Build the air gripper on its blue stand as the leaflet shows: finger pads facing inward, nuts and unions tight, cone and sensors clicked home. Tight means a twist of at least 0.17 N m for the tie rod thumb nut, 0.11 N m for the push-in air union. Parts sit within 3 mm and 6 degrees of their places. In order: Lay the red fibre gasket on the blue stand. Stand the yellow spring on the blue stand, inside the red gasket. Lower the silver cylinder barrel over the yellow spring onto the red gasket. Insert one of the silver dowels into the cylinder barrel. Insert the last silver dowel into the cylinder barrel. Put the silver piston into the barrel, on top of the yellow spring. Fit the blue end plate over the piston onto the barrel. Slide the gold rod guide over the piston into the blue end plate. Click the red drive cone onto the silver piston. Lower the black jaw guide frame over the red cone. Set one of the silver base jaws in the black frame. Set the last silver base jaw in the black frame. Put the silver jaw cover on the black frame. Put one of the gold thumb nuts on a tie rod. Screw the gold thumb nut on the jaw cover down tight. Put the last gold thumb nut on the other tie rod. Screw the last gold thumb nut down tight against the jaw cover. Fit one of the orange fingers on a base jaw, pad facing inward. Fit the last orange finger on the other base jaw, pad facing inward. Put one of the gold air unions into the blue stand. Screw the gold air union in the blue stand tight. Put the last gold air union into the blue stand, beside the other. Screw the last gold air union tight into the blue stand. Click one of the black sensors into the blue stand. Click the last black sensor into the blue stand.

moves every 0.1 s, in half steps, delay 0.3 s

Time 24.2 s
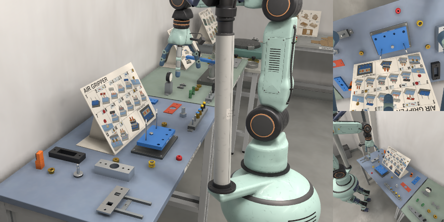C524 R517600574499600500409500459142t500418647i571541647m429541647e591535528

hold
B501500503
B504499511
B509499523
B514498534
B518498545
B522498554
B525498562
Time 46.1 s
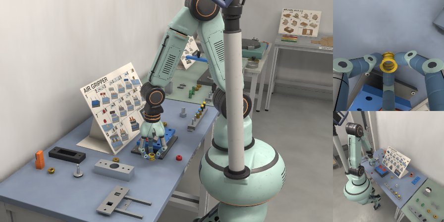C524 R493678544500600500406500535021t500482646i516509646m484509646e533541557

R495428575500500498500
R492436585498500498500
R492444591
R494456593
R496486588502500498500i487494493m511492494
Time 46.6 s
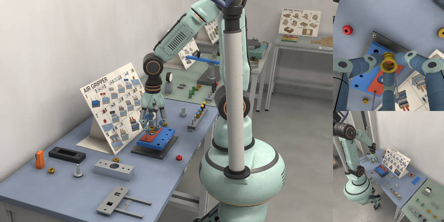C524 R492655560500600499406500535021t500482646i516509646m484509646e556536562

R495520578
R496558560
R497586540
R499588522502500500500
R501576510
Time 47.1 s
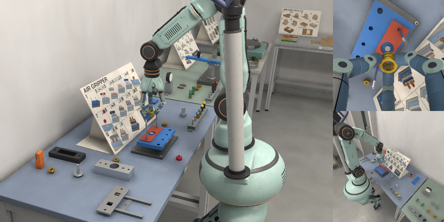C524 R491651582500600498406501535020t500482646i515509646m484509646e557536561

R500552502
R502532500
R502516500
R500508500
hold
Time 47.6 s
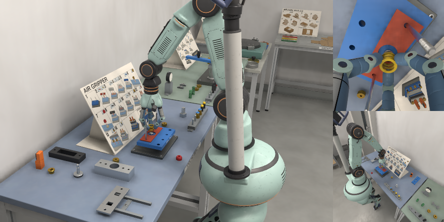C524 R491670586501600498406502535020t500482646i515509646m484509646e540539568

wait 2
R500502500
R500506500
R500508500500500498500
R500506500
R498506500
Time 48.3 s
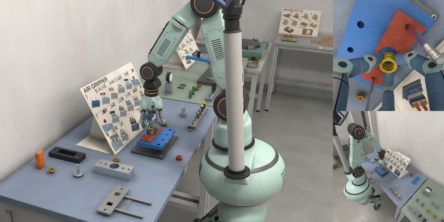C524 R491672586501600499406501535020t500482646i515509646m484509646e539540568

R500508500
R500508500
R500508500
hold
R500502500
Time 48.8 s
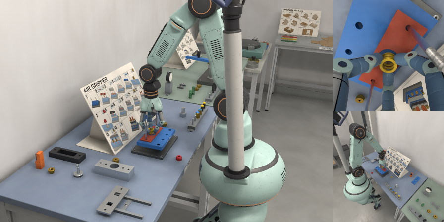C524 R491674586502600498406502535020t500482646i515509646m484509646e536541569

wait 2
Rt500508497i491495496m509495497
Rt500503499i497498499m503498499
Rt500499500i501501500m499500500
Rt500497500i503502500m497501500
Rt500495500i504502500m496502500
Rt500494500i505503500m495503500
Rm497503500
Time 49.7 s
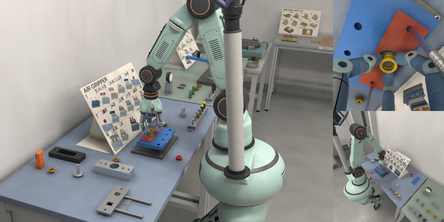C524 R491675586502600499406502535023t500481646i517510646m483509646e536541570

hold
hold
hold
R500486500
R500474500t500493500i506503500m494503500
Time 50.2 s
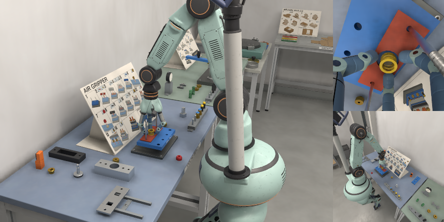C524 R491675586502600498406502535035t500474646i522513646m478513646e535541570

R500472498500498500500t500482500i516509500m483509500
R495474492500494500500t500478500i520511500m480511500
R484478473500480500500t500484500
R473484450500464500500m492505500
R461492428500446502500
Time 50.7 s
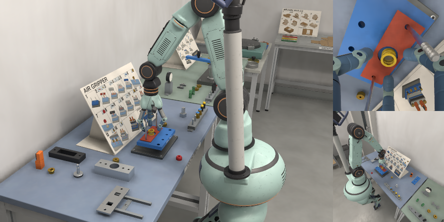C524 R490670586501600499406502534058t500462647i532518647m468518647e539540568

R454500415498436502500
R450504411498434502500
R454506417498438500500
R463506432498450500500
R473506450498462502500
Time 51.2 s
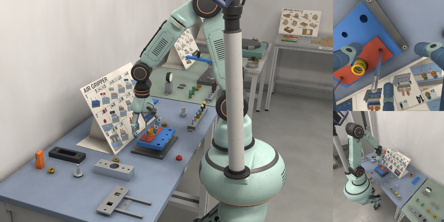C524 R481667569501600500400501490083t500450647i543525646m457525646e538540565

R477506455498468502500
R475506454498466500500
R464510436498454500500
R457514421498442502500
R452518413498434502500
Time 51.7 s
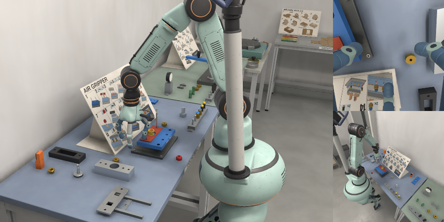C524 R472669553501600500413501451083t500450647i543525646m457525646e531542561

R452520413500434502500
R461524426500446500500
R470526446498460500500
R484524471498478502500
R495518490498492502500
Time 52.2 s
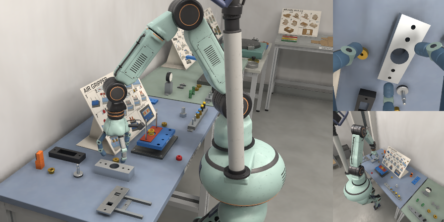C524 R460673531500600501452501412083t500450647i543525646m457525646e519548552

R500510498
hold
hold
hold
R504506500
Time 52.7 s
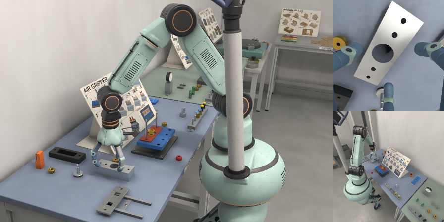C524 R457678525500600500465500406083t500450647i543525646m457525646e513553548

R506514500
R504524500
R502528500
R500526500
R500518500
R500510500
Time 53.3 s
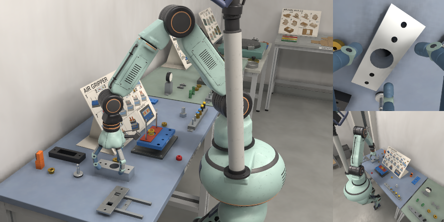C524 R458681525500600500465500406083t500450647i543525646m457525646e512554548

hold
hold
R500500500t500505500i495498500m504497500
hold
Rt500505500i496497500m504497500
Rt500505500i496497500m504498500
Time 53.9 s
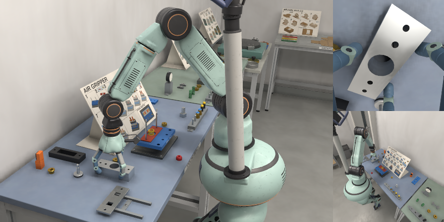C524 R458685525500600500465500406083t500450647i543525646m457525646e509556547

Rt500505500i496497500m504498500
Rt500505500i496498500m504498500
Rt500499500i496498500m504498500
Rt500499500i496497500m500499500
Ri496497500m499500500
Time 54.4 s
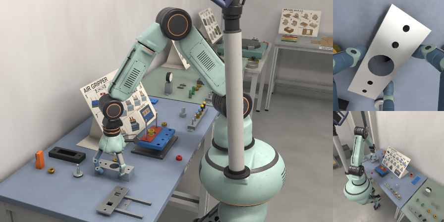C524 R458685525500600500465500406068t500458647i536521646m463521647e509556547

Ri496497500
Ri496497500
Ri496497500
Rt500505499i496496499m505497499
Rt500513497i487491495m515491496
Rt500520495i478486491m523486492
Rt500522494i478484490m521486492
Rt500525493i483483492m515485494
Ri491483494m508486496
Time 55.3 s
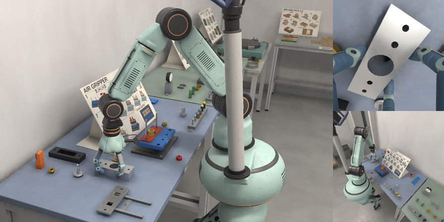C524 R458685525500600500465500406061t500458646i529519646m468520646e509556547

Rt500524494i493482495m506485497
Ri494481495m505484496
hold
Ri495480494m504483495
R500492500
R502482502t500525493i496480494m503484496
R505468510500508500500
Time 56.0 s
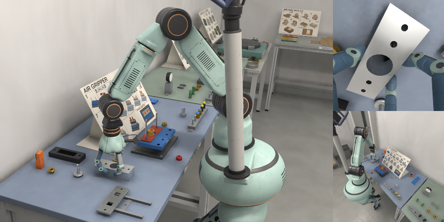C524 R458685525500600500465500406047t500457647i519517644m479517644e509556547

R510456523500516500500i497481495m501484497
R519438543500530500500
R530426558502542500500i498480495m500484497
R535424568502550500500i486488492m513489493
R535426574500554498500
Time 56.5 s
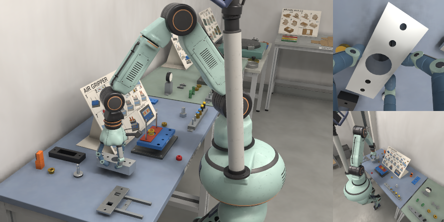C524 R460678529499600499457499410048t500456647i519515644m479516644e513552549

R535428576500556498500
R535430576502556500500i490485493m509488494
R537430576502556500500i493484494m507487495
R537430578502556498500
R537432580502556498500
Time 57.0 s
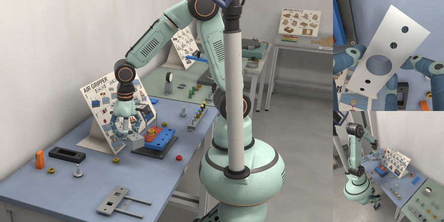C524 R469658548499600499420499440044t500457647i514517643m483516643e533541559

R537436580502558498500i494483494
R540442584502560498500
R540452584502562498500m506486495
R535474578502558498500
R531500568502548500500i495482494m505486495
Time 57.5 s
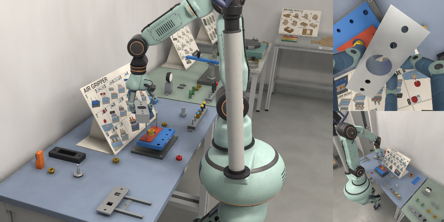C524 R480641569499600499401499490044t500457647i515517643m483516643e553536562

R521530547502532500500
R512546527502520498500
R505540512
R500522502
R500510500
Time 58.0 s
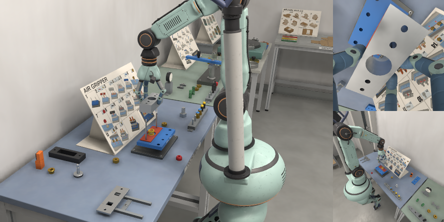C524 R488641586499600499405499532043t500456647i515516643m483516643e559535560

R502504500i496482495m504486496
hold
hold
hold
R498500498i496481494m503486496
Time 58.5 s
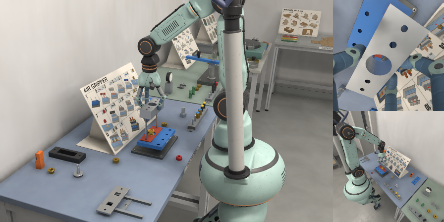C524 R488647587500600500406500534044t500456647i515516643m483516643e555536562

R496504498502498496500
R496504498504496496500
R498504500
R502504500i497481494m502485496
R502504500
R500502500
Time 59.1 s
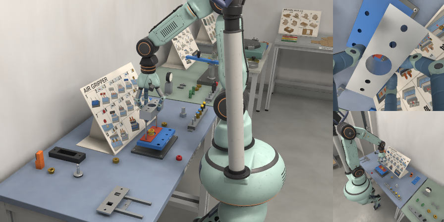C524 R487648587501600501406501533044t500456647i515516643m483516643e554536562

R500500500i498481495m501486497
hold
hold
R500508500
R500518500500500498500
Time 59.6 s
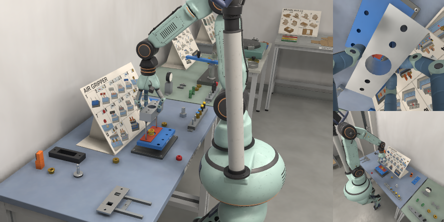C524 R487649587501600502405501532044t500456647i515516643m483515643e553536563

R500522500i499480495m500486497
R500520498
R502510498
hold
Ri500481496m501486497
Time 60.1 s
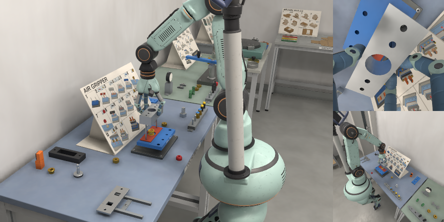C524 R487654587502600502405501532044t500456647i515515643m482515643e550537564

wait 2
R502496500
R502492500i501482496m500485496
R500494502
R500496504
R498496500
R498498494
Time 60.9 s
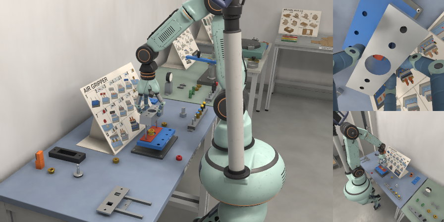C524 R487654587502600501405501532044t500455647i515515643m482515644e550537564

R502498496
R508498497
R504496500
R502498502
R502500502
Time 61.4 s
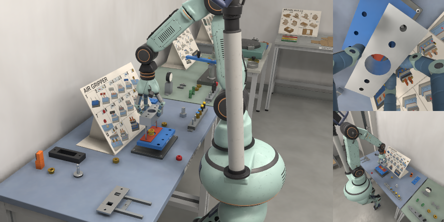C524 R487654587502600502405501532044t500455647i516515643m482515643e550537564

R502502500
hold
hold
hold
R502508500
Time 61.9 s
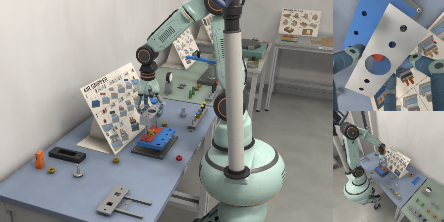C524 R487654587502600502405501533044t500455647i516515643m482515643e549537564

R502520500
R502534500
R502544498
R502548498
R502546500
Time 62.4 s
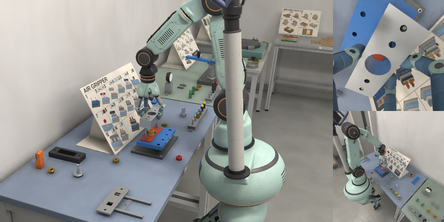C524 R487658587502600502405501533044t500455647i516515643m482515643e548537565

R504534500
R504522500
R502514498
R502508498
R504502500
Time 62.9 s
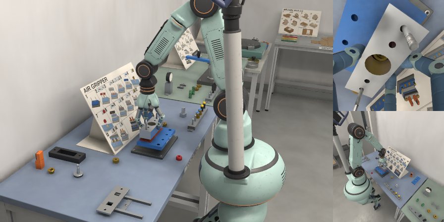C524 R487670587502600502405501532044t500455647i516515643m482515643e538540568

R504500500
hold
hold
R500496500
hold
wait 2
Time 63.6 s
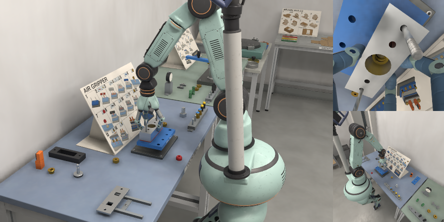C524 R487671587502600502405501533044t500455647i516515643m482515643e536541569

R502500500t500517496i498492498m502495499
Rt500503500i500498500m500498500
Rt500498500i502501500m498501500
Rt500496500i504501500m496501500
Rt500492499i512504501m488505501
Rt500491500i523509503m478508503
Rt500497500i525508503m480507503
Rt500504500i514503502m488503502
Rt500507500
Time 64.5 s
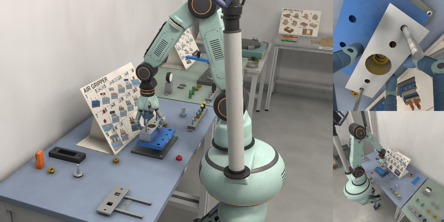C524 R487671587502600502405501532054t500450647i520518643m478518643e536541569

hold
Rt500503500i499499500
hold
hold
R500486500
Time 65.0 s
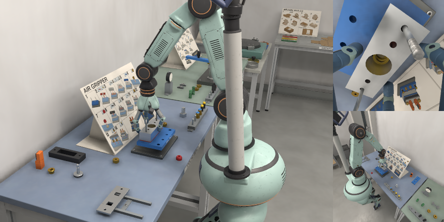C524 R487671587502600502405501532079t500452647i541524646m459523647e536541569

R502470500
R502452500
R500442500t500506500i495497500m505497500
R502450502t500512500i490494500m510494500
R509468507500496500500t500512500i490494500m510494500
R528482528498484500500t500512500i490494500m511494500
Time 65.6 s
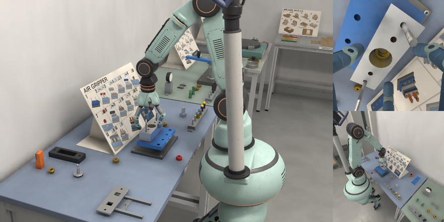C524 R488665587502600502405501532078t500453647i541524646m459523647e541539567

R551490549498472500500t500513500i490494500m511494500
R568500564500464500500t500513500i490494500m511494500
R575510569500460498500t500511500i490494500m511494500
R579516573500458498500t500506500i494496500m505497500
R579520573500458500500t500503500i495497500m505497500
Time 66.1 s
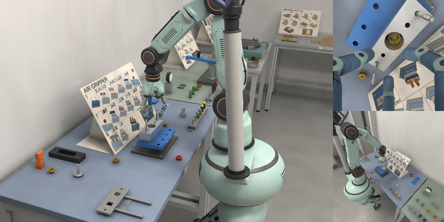C524 R494657593501600501402501521045t500471647i527516647m473516647e551537564

R579520573500458500500t500503499i497498499m503498499
R581520573500458498500t500508497i491495496m510494496
R579520575500458498500t500501500i498499500m501499500
R579522575500456500500t500498501
R579526573502456500500
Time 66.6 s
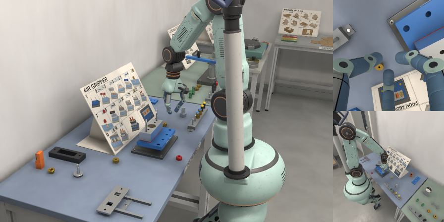C524 R515661612500600500401500483022t500482647i517510647m483510647e552536565

R577530571502460500500
R564534560502466498500
R549536545502474498500
R528530524502486498500
R511522507
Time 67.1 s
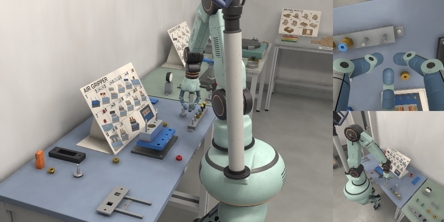C524 R536667632499600499416499446019t500483647i515508646m485508647e549539578

R502512500
hold
R500500500500498500500
hold
R500500500500500500500
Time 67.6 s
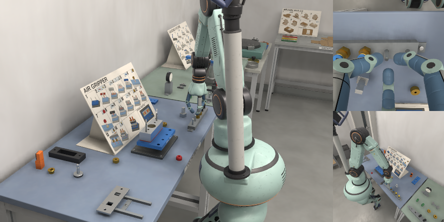C524 R543674638500600500423500437019t500482647i515508646m485509647e549542587

R500502502
R498510504
R496520506
R496526504
R498526502
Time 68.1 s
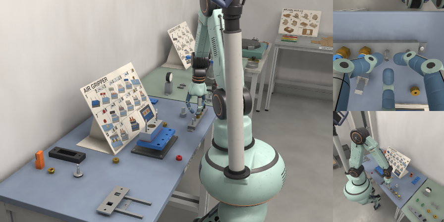C524 R543674638500600500423500436019t500482647i515508646m485509647e549542588

R500516500
hold
hold
Rt500505500i496498500m505498500
hold
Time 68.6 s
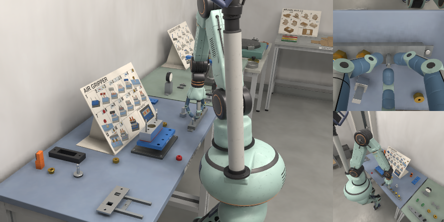C524 R542680639500600500423500436019t500482647i515508646m485509647e547544593

Rt500505500i496498500m505497500
Rt500505500i496497500m505497500
Rt500505500i496497500m505497500
Rt500505500i495497500m505497500
Rt500503498i496498498m504497497
Rt500507496i491495494m509494494
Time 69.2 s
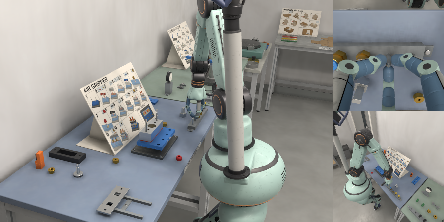C524 R542680639500600500423500436008t500489647i511506647m490506647e547544593

Rt500511493i486492490m514492490
hold
hold
hold
R500486500
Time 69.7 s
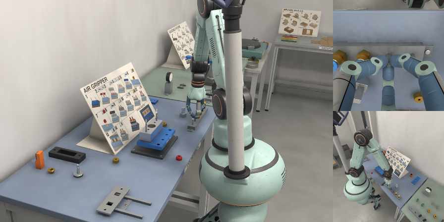C524 R542680639500600500423500436003t500491647i509505646m492504647e547544593

R500474500
R500470500
R498468496
R485458483500496500500
R468448464500492500500
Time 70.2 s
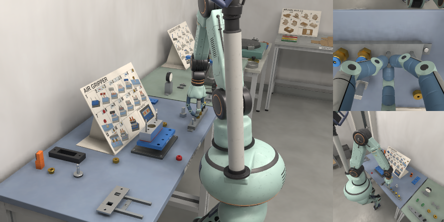C524 R542677639500600500423500436003t500491646i509505646m492504647e548543591

R450448443500486500500
R437454430500482502500
R431462422500480502500
R429470421498480500500
R428474419498480500500
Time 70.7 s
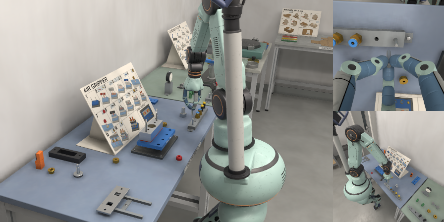C524 R536665631500600501427501432003t500491646i509505646m492504647e550538575

R427474421498480502500
R426474419498480502500
R426474419498480502500
R426476419498480502500
R426478419498480502500
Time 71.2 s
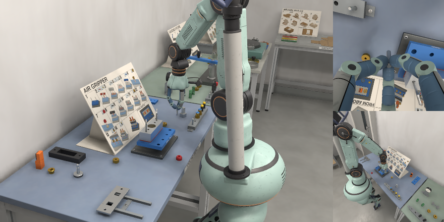C524 R516657610500600501441501419003t500491646i509505646m492504647e557535560

R426484419496480502500
R429494421496480502500
R442514436498484502500
R459530455498488502500
R478532477
